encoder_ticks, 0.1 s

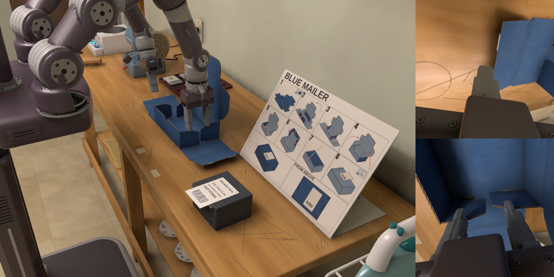R joints -8 44 14 98 -1 23 -82, 463 -135 78, 1 -1 -100, 100 2 1, 54. L joints 19 44 33 79 36 38 -52, 459 240 50, 0 -37 -93, -5 -93 37, 0. Torso joints 747. Base. Camera -54 -1175 724, 40 76 -52, 88 -47 0
1959,2552,2210,3166,2035,2305,1114,54,2259,2543,2420,2943,2453,2476,1453,0,747,0,0,2048

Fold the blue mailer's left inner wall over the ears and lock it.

1960,2556,2212,3165,2039,2299,1111,54,2261,2591,2431,2911,2486,2452,1455,0,746,0,0,2048
